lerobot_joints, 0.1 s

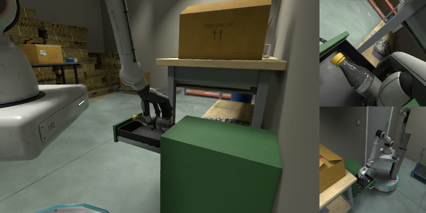R joints -53 45 121 28 -29 -19, 413 426 599, 16 -12 -98, 58 81 0, 46, tips 22 32 176, 30 98 177, 6 100 177, -18 102 172, -39 97 155. Torso joints 433. Camera 358 -360 931, 9 95 -29, 100 -9 0
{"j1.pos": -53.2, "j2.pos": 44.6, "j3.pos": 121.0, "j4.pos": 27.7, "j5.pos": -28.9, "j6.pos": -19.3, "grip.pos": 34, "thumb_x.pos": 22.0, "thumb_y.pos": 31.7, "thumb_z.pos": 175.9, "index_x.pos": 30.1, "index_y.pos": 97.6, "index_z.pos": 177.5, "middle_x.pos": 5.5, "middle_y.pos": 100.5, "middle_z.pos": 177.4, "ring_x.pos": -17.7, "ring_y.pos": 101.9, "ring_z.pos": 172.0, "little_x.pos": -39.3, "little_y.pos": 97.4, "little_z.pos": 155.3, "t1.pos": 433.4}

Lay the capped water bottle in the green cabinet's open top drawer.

{"j1.pos": -52.9, "j2.pos": 49.2, "j3.pos": 118.8, "j4.pos": 26.2, "j5.pos": -31.7, "j6.pos": -16.3, "grip.pos": 23, "thumb_x.pos": 22.5, "thumb_y.pos": 48.0, "thumb_z.pos": 172.5, "index_x.pos": 29.8, "index_y.pos": 87.3, "index_z.pos": 175.1, "middle_x.pos": 5.6, "middle_y.pos": 95.5, "middle_z.pos": 175.9, "ring_x.pos": -17.6, "ring_y.pos": 100.7, "ring_z.pos": 171.7, "little_x.pos": -39.3, "little_y.pos": 97.1, "little_z.pos": 155.3, "t1.pos": 433.6}
